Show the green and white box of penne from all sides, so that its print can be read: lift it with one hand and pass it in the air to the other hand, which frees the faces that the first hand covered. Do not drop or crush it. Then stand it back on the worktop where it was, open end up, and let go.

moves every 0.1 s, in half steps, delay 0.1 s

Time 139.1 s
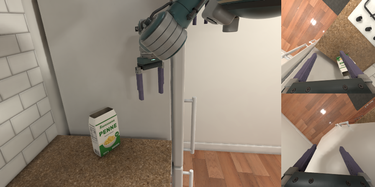C522 R572510512500600500418500443080e623464496 L500565410500600500418500443080e506508355

hold
R502512489499502503500 L493496503500504500500
R507532467494504507500 L483488506499508503500
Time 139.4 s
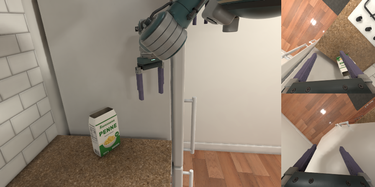C522 R572510512500600500418500443080e623464496 L500565410500600500418500443080e506508355

R512556446489508511500 L469478509498514505500
R514572429486510514500 L462474512496518508500
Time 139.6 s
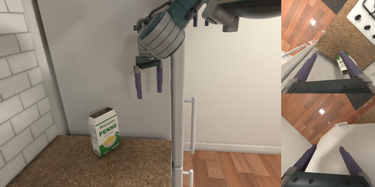C522 R573514508497600498417497444080e626465496 L498564411499600500416499446080e505508356

R516582417482512515500 L455470517496520508500
R519588408481512518500 L449466519496522508500
